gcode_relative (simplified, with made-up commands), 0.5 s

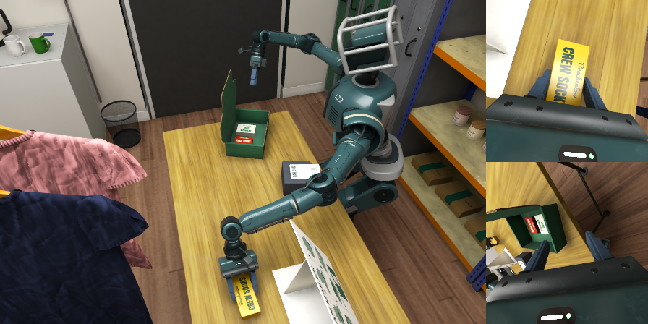R 493 -196 949, 8 50 -86, 1 -87 -50, 70. L 373 772 823, -27 52 -81, 90 45 -1, 59. Base. Camera 270 1274 1884, 14 -70 -70, -98 -17 -2

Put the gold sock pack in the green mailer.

T2 G91 G1 X21.4 Y-46.1 Z30.5 A0.6 B1.0 C-7.6 S56.5
